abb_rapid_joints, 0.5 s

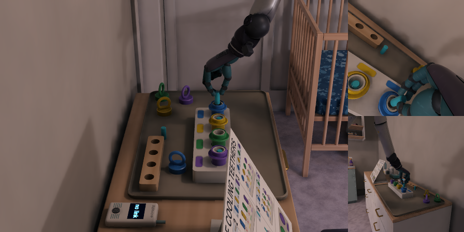R joints 42 60 37 110 39 -26 -68, 556 -69 128, 0 0 -100, 100 -9 0, 8, tips 15 34 124, 23 58 125, 6 57 126, -10 43 56, -22 41 51. Torso joints 892. Base. Camera 665 1368 839, 2 -87 -48, -100 0 -4
MoveAbsJ [41.7,60.0,37.1,109.7,39.1,-26.2,-67.8], vmax, fine, tool0;
g_MoveTo 8.4;
Set_thumb [15.2,34.1,124.4];
Set_index [23.3,58.2,125.4];
Set_middle [5.7,56.8,125.5];
Set_ring [-10.5,43.4,55.6];
Set_little [-22.0,41.4,50.9];
Set_torso [892.3];
Set_base [0.0,0.0,0.0];

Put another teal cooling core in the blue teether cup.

MoveAbsJ [42.8,65.2,38.0,108.1,35.6,-28.8,-67.9], vmax, fine, tool0;
g_MoveTo 0.0;
Set_thumb [14.2,43.1,121.4];
Set_index [22.5,54.0,124.1];
Set_middle [5.6,52.0,123.5];
Set_ring [-10.7,43.7,55.2];
Set_little [-21.4,41.2,51.5];
Set_base [-0.1,0.1,0.0];
